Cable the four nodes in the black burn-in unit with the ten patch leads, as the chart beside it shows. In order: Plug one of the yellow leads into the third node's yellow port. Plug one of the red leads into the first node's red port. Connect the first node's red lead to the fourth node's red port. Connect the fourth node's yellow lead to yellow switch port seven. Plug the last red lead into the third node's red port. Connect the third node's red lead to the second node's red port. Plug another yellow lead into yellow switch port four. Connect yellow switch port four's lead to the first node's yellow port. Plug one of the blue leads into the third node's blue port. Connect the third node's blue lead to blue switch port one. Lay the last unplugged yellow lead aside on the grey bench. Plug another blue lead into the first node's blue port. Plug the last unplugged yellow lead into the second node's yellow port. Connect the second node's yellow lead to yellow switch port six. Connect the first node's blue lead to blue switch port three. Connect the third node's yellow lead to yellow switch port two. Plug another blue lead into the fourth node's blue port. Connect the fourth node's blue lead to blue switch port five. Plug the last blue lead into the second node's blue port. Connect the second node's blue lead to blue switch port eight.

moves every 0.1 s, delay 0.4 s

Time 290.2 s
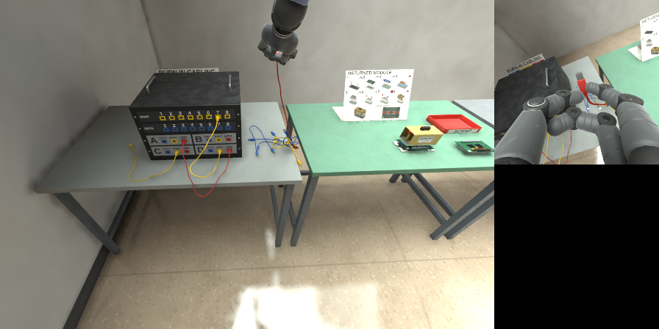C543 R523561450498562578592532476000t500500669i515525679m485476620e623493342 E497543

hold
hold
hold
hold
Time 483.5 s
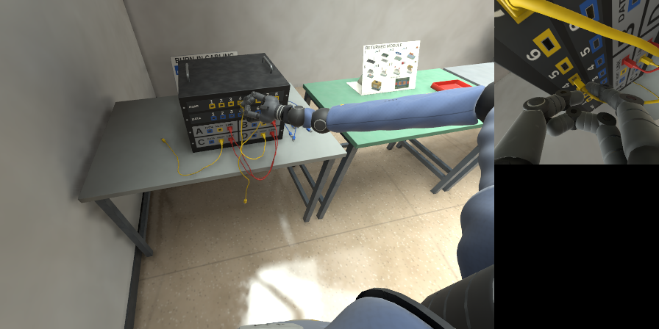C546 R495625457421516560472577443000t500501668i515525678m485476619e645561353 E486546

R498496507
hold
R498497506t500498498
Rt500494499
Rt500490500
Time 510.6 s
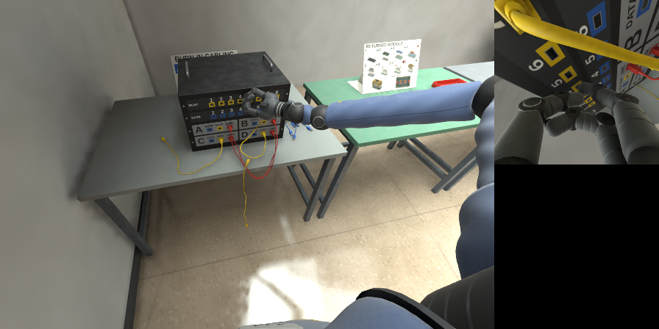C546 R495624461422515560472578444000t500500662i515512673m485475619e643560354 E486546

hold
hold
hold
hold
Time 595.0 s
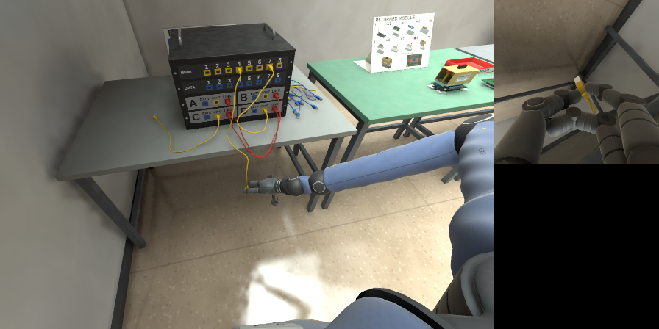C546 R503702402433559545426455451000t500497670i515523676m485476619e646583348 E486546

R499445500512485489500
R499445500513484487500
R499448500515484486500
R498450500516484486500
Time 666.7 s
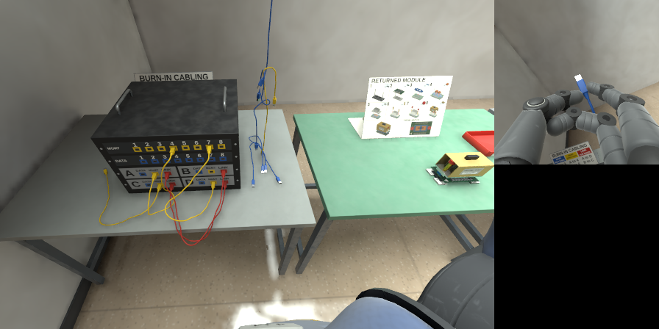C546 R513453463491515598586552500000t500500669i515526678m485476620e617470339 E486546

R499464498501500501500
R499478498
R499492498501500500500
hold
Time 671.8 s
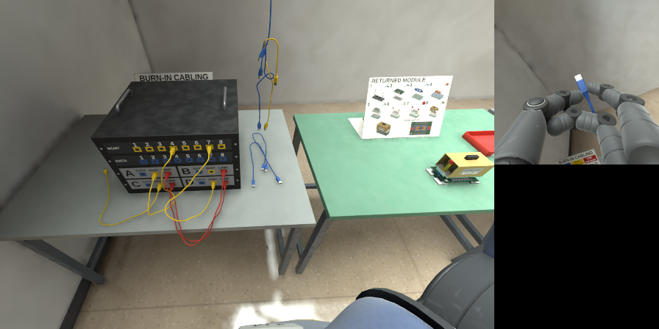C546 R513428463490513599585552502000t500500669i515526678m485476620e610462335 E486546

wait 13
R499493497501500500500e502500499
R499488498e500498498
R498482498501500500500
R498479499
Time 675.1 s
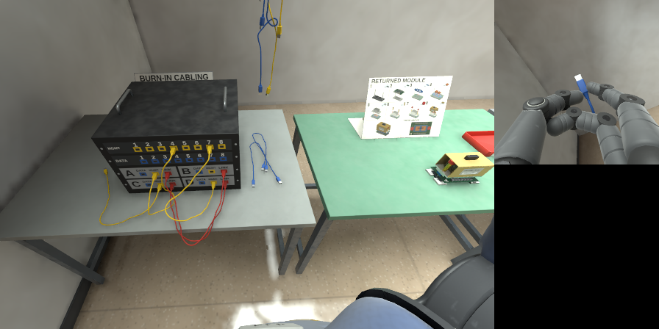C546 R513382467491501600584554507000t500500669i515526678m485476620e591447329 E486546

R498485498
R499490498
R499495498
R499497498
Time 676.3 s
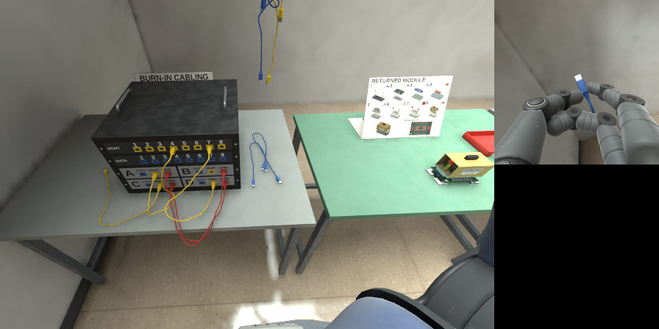C546 R513371468492498600584554508000t500500669i515526678m485476620e582444327 E486546

B493535501
B491542501
B489547502
B488554502
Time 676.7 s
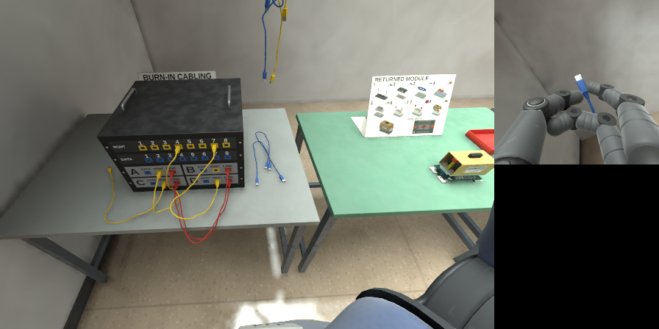C546 R513371467492498600584554508000t500500669i515526678m485476620e582443327 E486546

B487559502
B487562502
B485567502
B485568502
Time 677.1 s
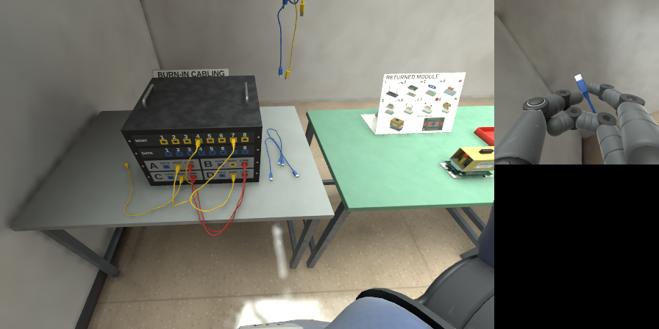C546 R513371467492498600584554508000t500500669i515526678m485476620e584443328 E486546

B484571502
B484571503
B484572503
B485571502
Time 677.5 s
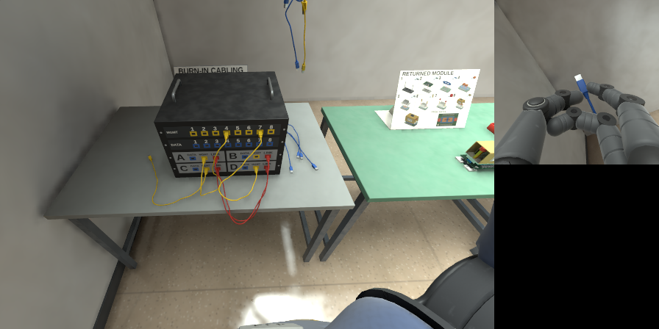C546 R513371467492498600584554508000t500500669i515526678m485476620e585443329 E486546

B485569502
B485568502
B486564502
B487560502
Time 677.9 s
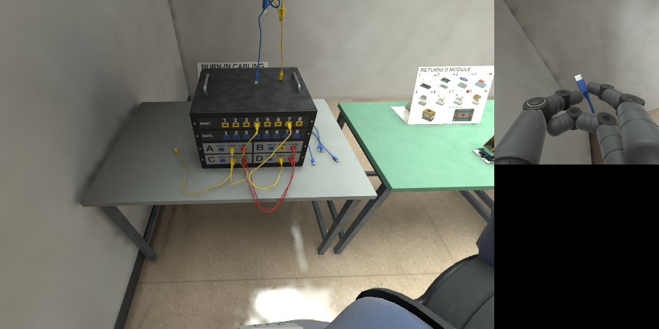C546 R513370467492498600584554508000t500500669i515526678m485476620e586444329 E486546

B488555502
B489551502
B490546502
B491539501
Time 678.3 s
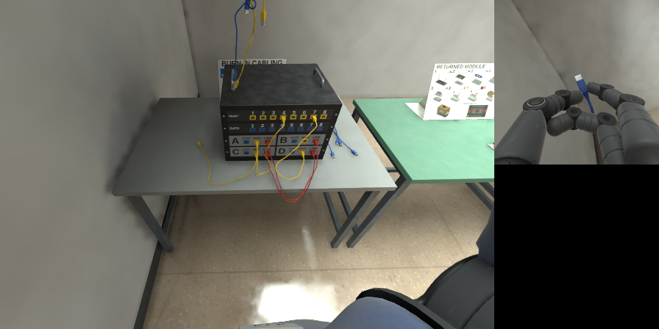C546 R514370468492498600584554508000t500500669i515526678m485476620e586444329 E486546

B493532501
B495524501
B496517500
B498510500
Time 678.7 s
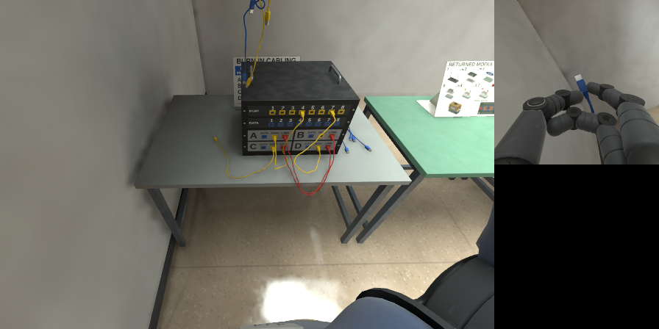C546 R514371468492498600584554508000t500500669i515526678m485476620e585444329 E486546

hold
hold
hold
hold
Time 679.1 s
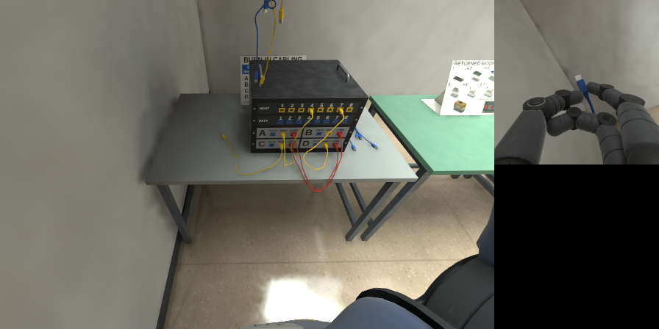C546 R514371468492498600584554508000t500500669i515526678m485476620e584444328 E486546

hold
R497498497
hold
hold
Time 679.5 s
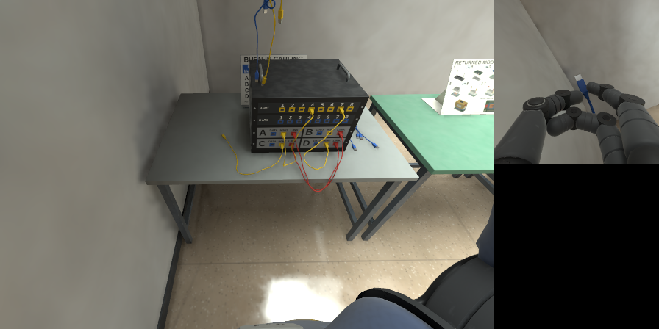C546 R514371468492498600584554508000t500500669i515526678m485476620e582444327 E486546

hold
R499498497
R496498497
R491499497500498500500
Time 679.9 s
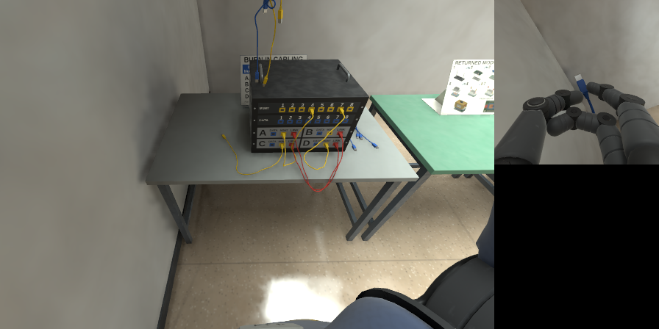C546 R514371468492498600584554508000t500500669i515526678m485476620e582444328 E486546

R485500498
R482501500
R478502501
R477503501
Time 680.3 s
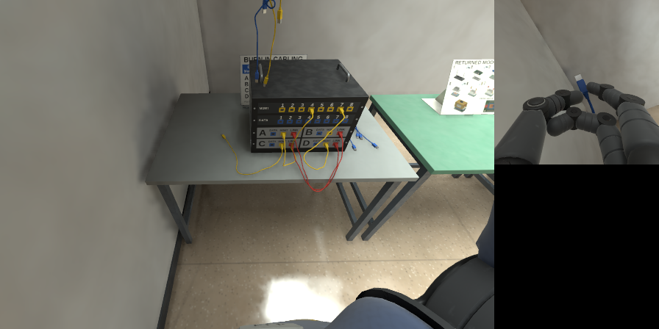C546 R513371468491498600584554508000t500500669i515526678m485476620e582444328 E486546

R476504500500499500500
R476505501500497500500
R474507503500495499500
R469509504500495499500
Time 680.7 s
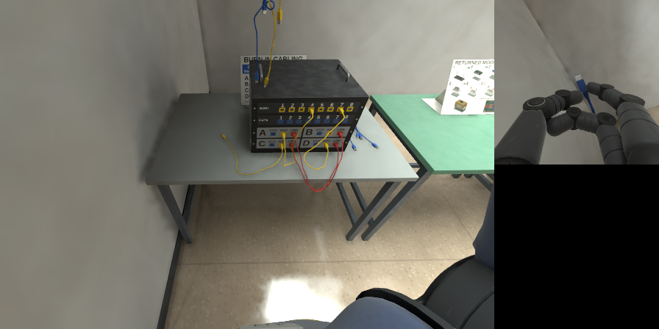C546 R507372469490498599583554510000t500500669i515526678m485476620e578444329 E486546

R464510505499495500500
R460513506499495500500
R459515507500495500500
R461516508500495499500
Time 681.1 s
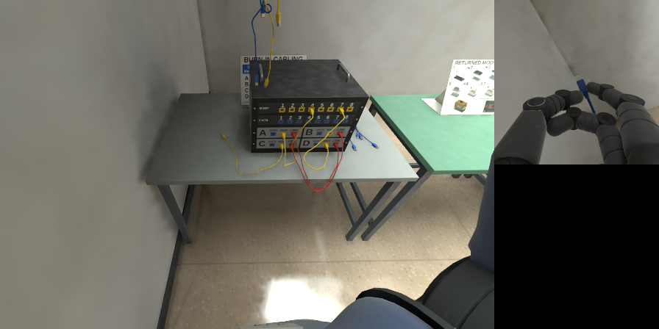C546 R497375470486498599583554513000t500500669i515526678m485476620e574444331 E486546

R464518509499496499500
R466519510499497500500
R465521510499496500500
R467524512499497499500
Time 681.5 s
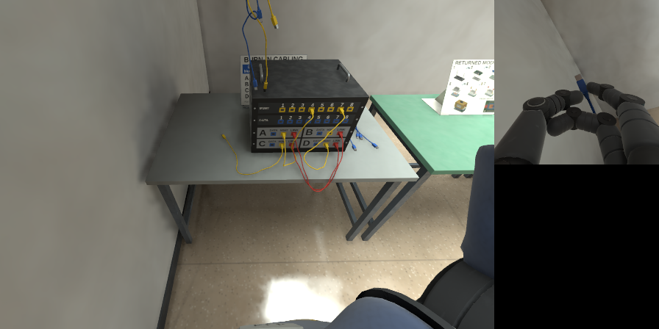C546 R479382474478499598582554519000t500500669i515526678m485476620e566447335 E486546

R470525513499497499500
R470528513498497499500
R473528514498498499500
R474529514498498499500
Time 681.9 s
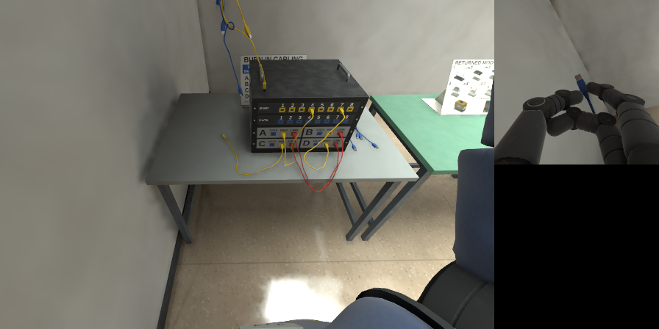C546 R464391480473502596581554521000t500500669i515526678m485476620e559450340 E486546

R475529514
R477531515499499499500
R478532516498499499500
R479532516498500499500
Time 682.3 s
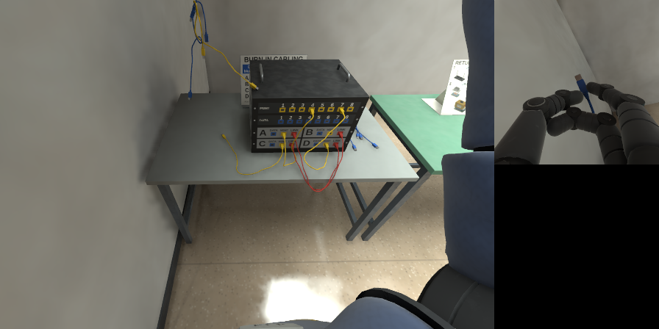C546 R452404487470505595582553522000t500500669i515526678m485476620e552455345 E486546

R479533516498500499500
R480533516498500499500
R482531516498499499500
R484529514498499499500
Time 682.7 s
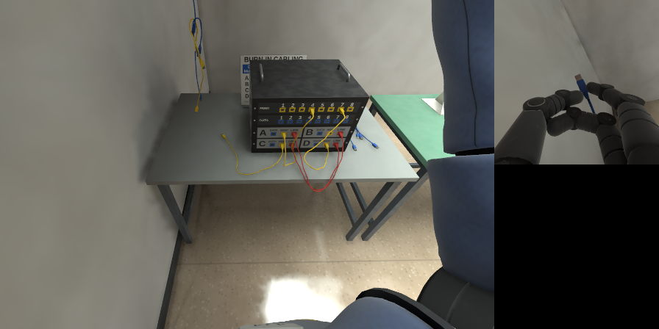C546 R443418494469508595582553522000t500500669i515526678m485476620e545461350 E486546

R488524511498500499500
R490520509498500499500
R490517507498500499500
R490516507499500499500
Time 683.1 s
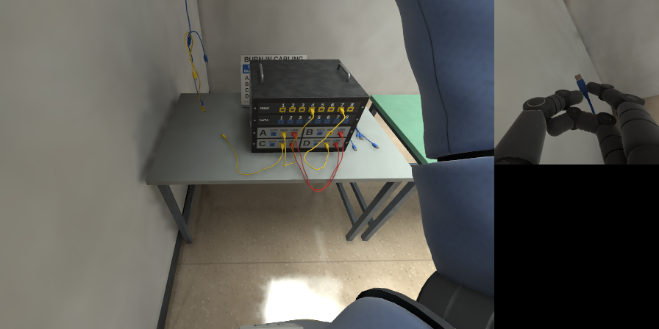C546 R435433502469511594582553521000t500500669i515526678m485476620e538467354 E486546

R490515506499500499500
R491514506
R493511504
R495507502
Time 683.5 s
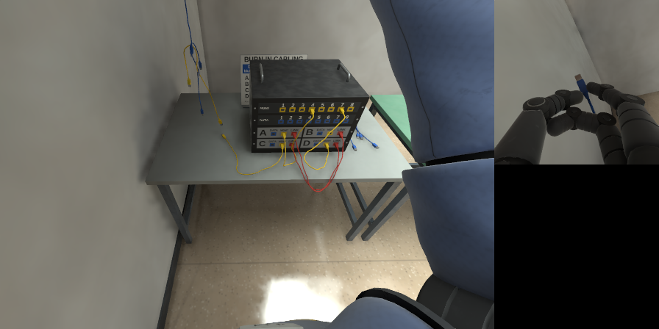C546 R431442507469515594583552519000t500500669i515526678m485476620e533472357 E486546

R497503500
hold
hold
hold
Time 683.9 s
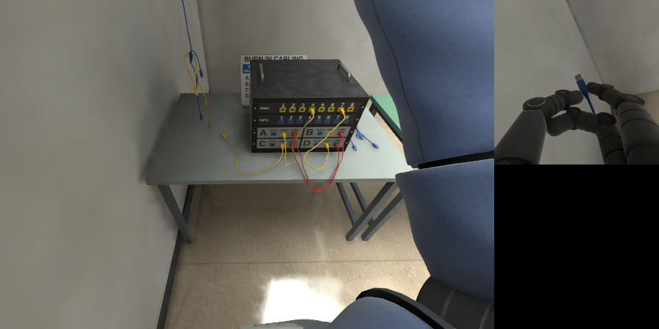C546 R428448510469516594583552519000t500500669i515526678m485476620e529475358 E486546

hold
R499500498
hold
hold
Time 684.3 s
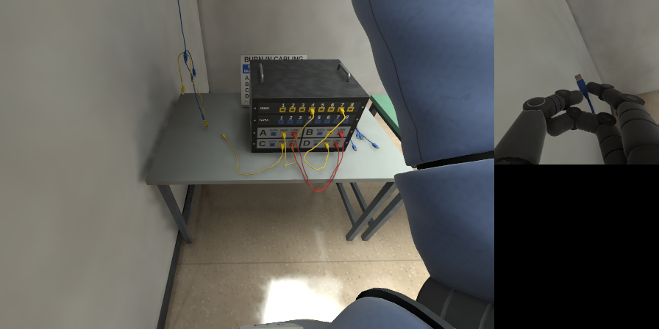C546 R428448511469515594583552519000t500500669i515526678m485476620e528476359 E486546

hold
hold
R499498497
hold
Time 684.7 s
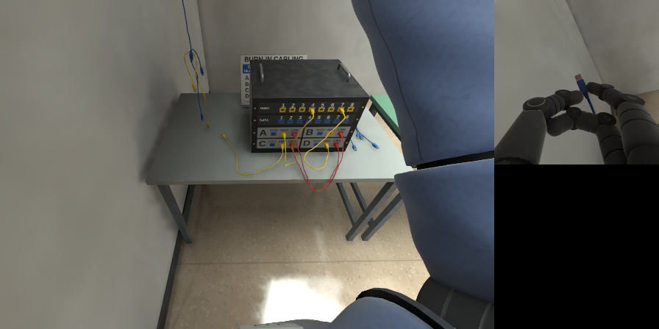C546 R428449511469515594583552519000t500500669i515526678m485476620e528476359 E486546

hold
hold
hold
hold
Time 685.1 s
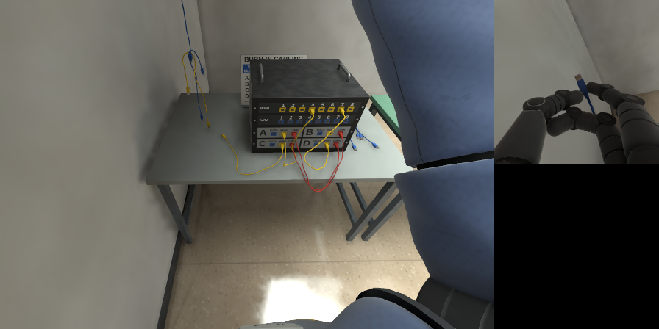C546 R428449511469515594583552519000t500500669i515526678m485476620e528476359 E486546

hold
hold
hold
hold
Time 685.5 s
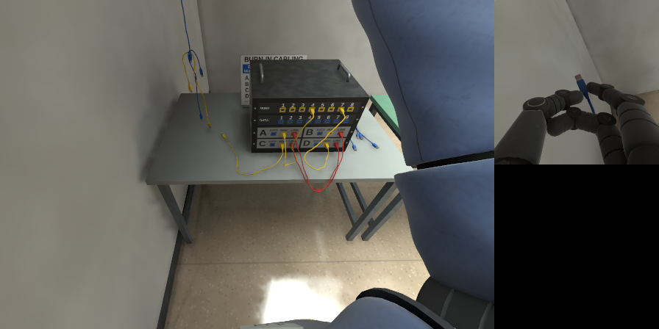C546 R428449511469515594583552519000t500500669i515526678m485476620e528476359 E486546

hold
hold
hold
hold
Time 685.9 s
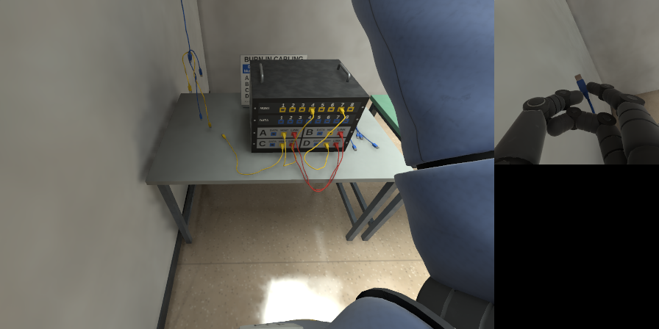C546 R428449511469515594583552519000t500500669i515526678m485476620e528476359 E486546

hold
hold
hold
hold
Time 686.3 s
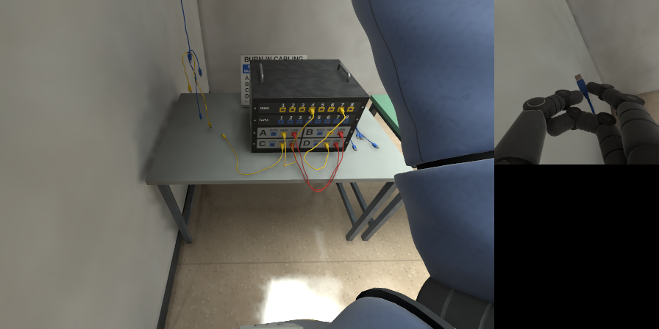C546 R428449511469515594583552519000t500500669i515526678m485476620e528476359 E486546

hold
R499508497
R500519497
R501529497499500499500
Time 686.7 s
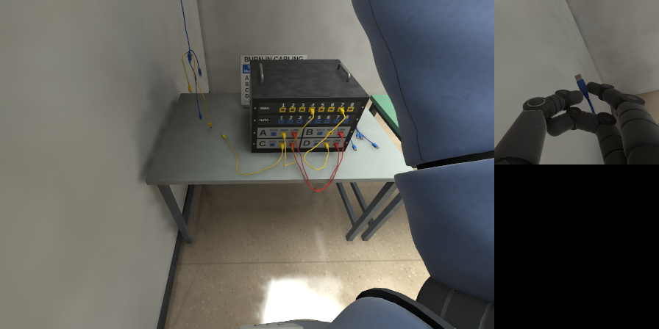C546 R428449511469515594583552519000t500500669i515526678m485476620e528476359 E486546

R500534494
R500535489499499499500
R499534485498499499500
R500532482497500499500
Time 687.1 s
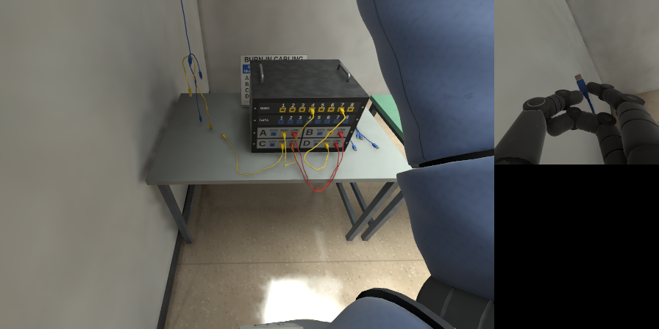C546 R428455511469516594583552519000t500500669i515526678m485476620e532477361 E486546

R499532479497500499500
R499530477497499498500
R500529476
R501528475497499499500
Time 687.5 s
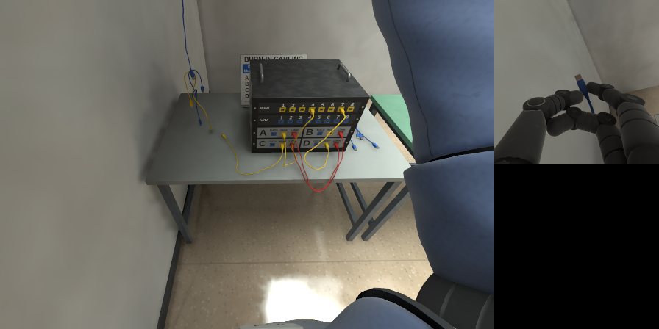C546 R429470506469518593584551518000t500500669i515526678m485476620e542481364 E486546

R501528475497500499500
R500528475497500498500
R499529475497499498500
R499528475497500498500
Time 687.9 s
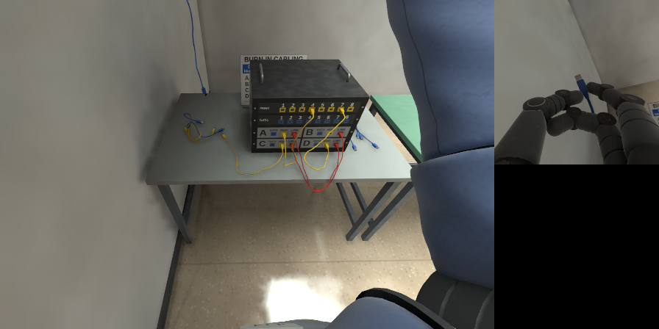C546 R429484497469521592585550517000t500500669i515526678m485476620e552483366 E486546

R500528475497500499500
R499528475497500499500
R501529475497499498500
R500528475497499498500e507506503
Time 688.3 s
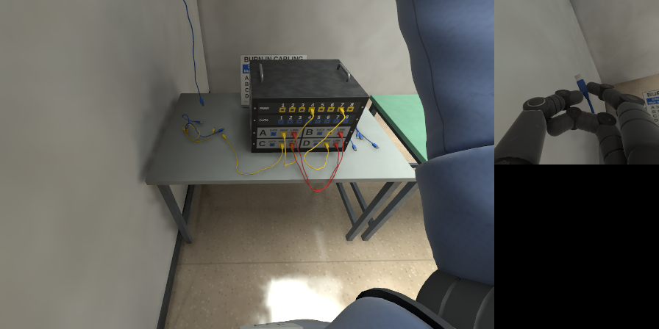C546 R430497487468525591586549516000t500500669i515526678m485476620e559486368 E486546

R500528475497500499500e505506503
R499528475497500499500
R500529475497500498500
R501529476497500498500
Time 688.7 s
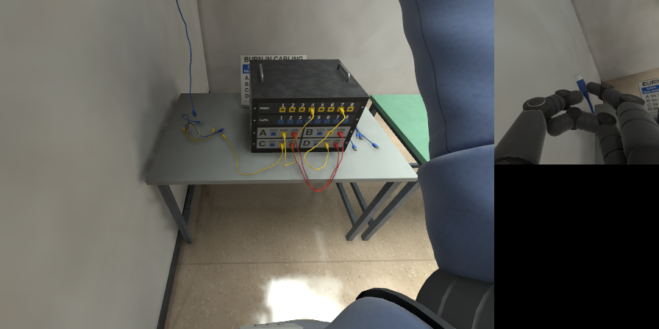C546 R431510477468529590586548515000t500500669i515526678m485476620e563489369 E486546

R501529475496500498500
R500528475
R500528475497500499500
R500530476497499498500
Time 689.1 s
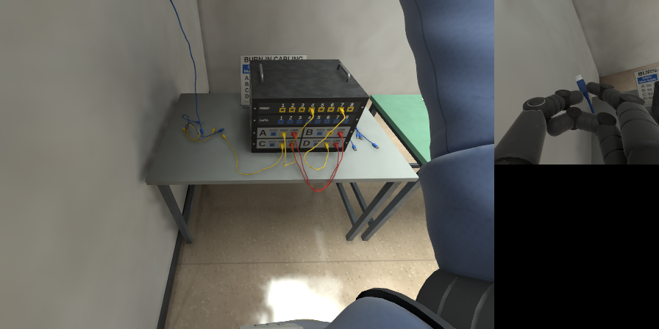C546 R431523467469533589587547513000t500500669i515526678m485476620e566491370 E486546

R501530478497499498500e502509504
R503532480497500498500e502509504
R504532481497500498500e504512505
R505534483497499498500e506515506
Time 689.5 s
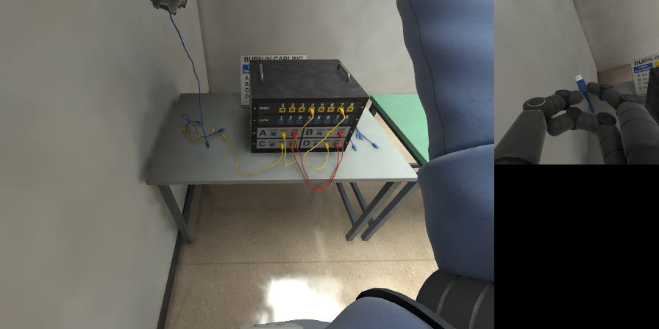C546 R432536457469537587588547511000t500500669i515526678m485476620e568494372 E486546

R506534486497499498500e507514505
R508534488498499498500
R508535489498499498500
R508534490497499498500
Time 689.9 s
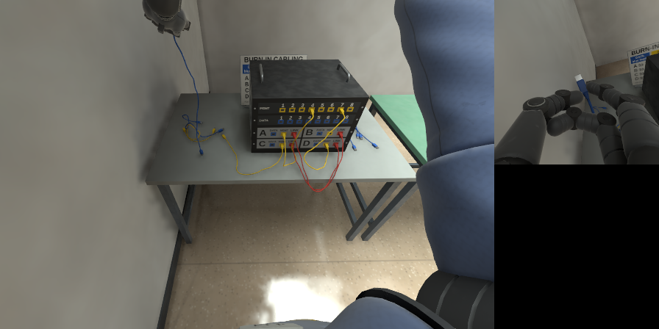C546 R434551449469541586589545511000t500500669i515526678m485476620e569497373 E486546

R508535490497499498500
R508535490498499498500
R508534490498499498500
R507529491498499499500e509516504
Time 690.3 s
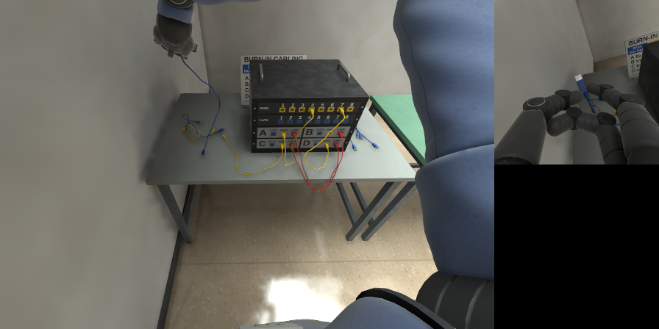C546 R437566444469545584590543511000t500500669i515526678m485476620e571503375 E486546

R505523492498499499500e508513503
R502512495e505508502
R500503497e503505501
Re502502500
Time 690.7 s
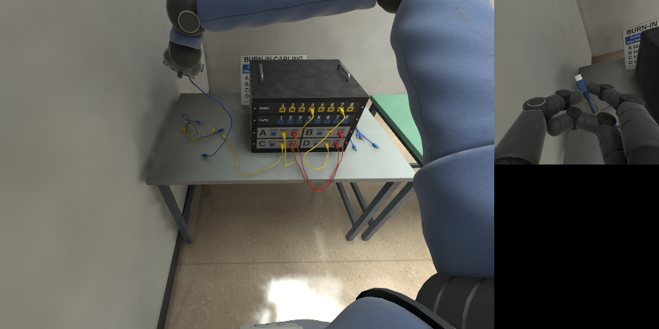C546 R441582441469548582591541511000t500500669i515526678m485476620e574510377 E486546

hold
hold
hold
R500494498501499500500
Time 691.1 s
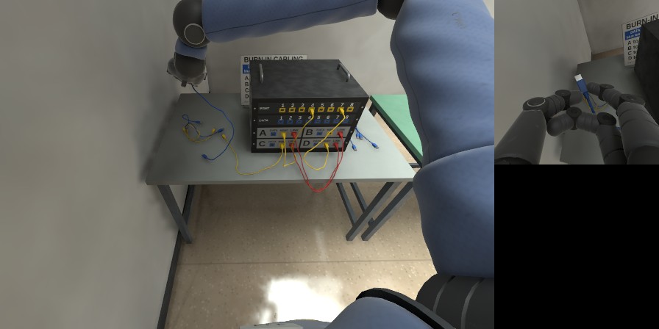C546 R442587439468550581591541511000t500500669i515526678m485476620e575513378 E486546

R501488497
R502481496
R503475496
R503472496
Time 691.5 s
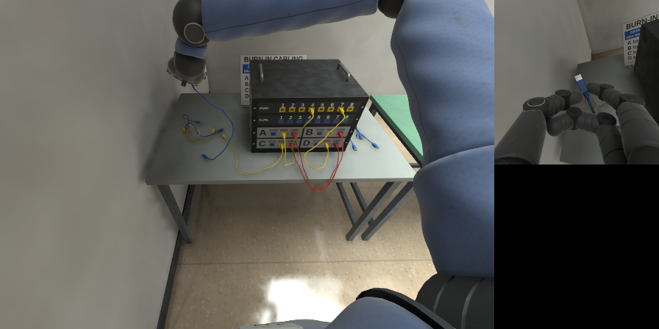C546 R443586439468550581591541511000t500500669i515526678m485476620e576513378 E486546

R504471495500499500500
R506472494501498501500e516490493
R510469493502498502500e523490491
R515466490503497502500e530493490
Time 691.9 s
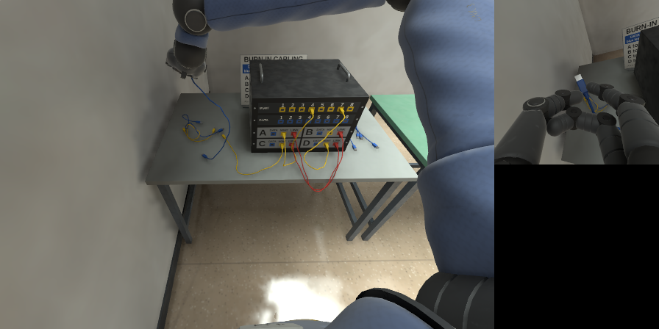C546 R444578439467549581590541512000t500500669i515526678m485476620e578509376 E486546

R519465487502496502500e537495488
R524465486502496502500e542497486
R527466484501495502500e546498483
R529469483500494501500
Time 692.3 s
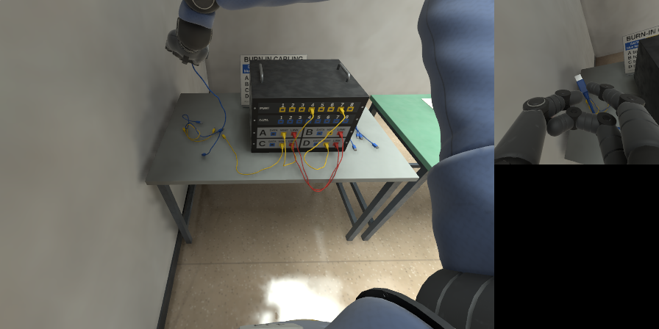C546 R448566437464547581589542515000t500500669i515526678m485476620e584504373 E486546

R531472483499494500500
R534474482498493499500
R536478480497493498500
R541484479496493497500e553509472
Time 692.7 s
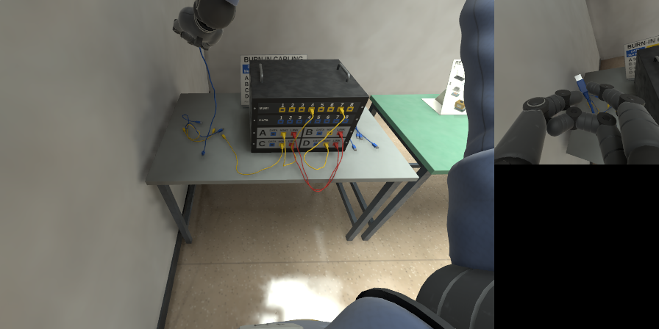C546 R458552431458544579587545522000t500500669i515526678m485476620e600501367 E486546

R543492478496493497500e553513470
R543502478496493496500e553519470
R542510480496493496500
R539517482495494496500
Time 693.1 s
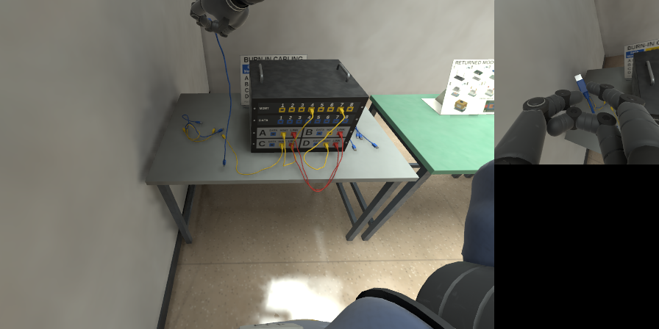C546 R473542423451547574585544529000t500500669i515526678m485476620e620501357 E486546

R536522483495494495500
R534526484495495494500
R531528485495497494500
R530532487495498494500e524518480
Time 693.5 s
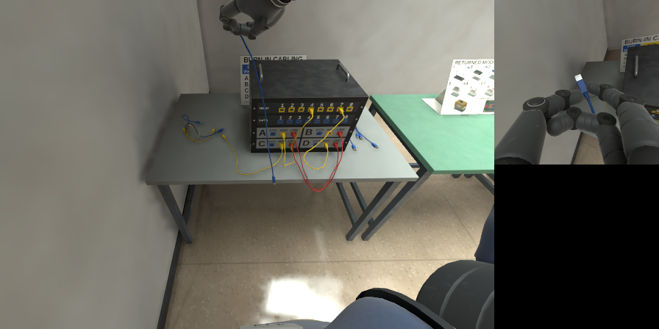C546 R491544415447553566584541535000t500500669i515526678m485476620e641507345 E486546

R527535488495499494500e520517483
R525540489495500494500e516518487
R522544491496501493500e514518491
R517548493496501493500e507517497
